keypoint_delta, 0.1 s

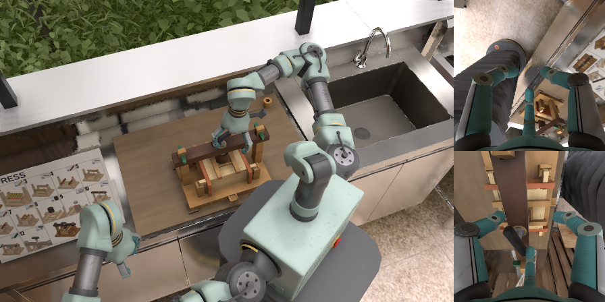R 20 1107 811, -10 99 -3, -20 -5 -98, 87, tips 0 -53 147, 45 26 146, -43 27 146. L -267 1047 382, 0 100 0, -99 0 17, 44, tips 0 30 147, 26 -15 147, -26 -15 146. Base. Camera 1352, 0 82 57, 100 0 0

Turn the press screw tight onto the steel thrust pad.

R493500504501500505499500497t500500500i500500500m495499501 L500500500495500501504500500t500499500i499500500m500500500 B500500500
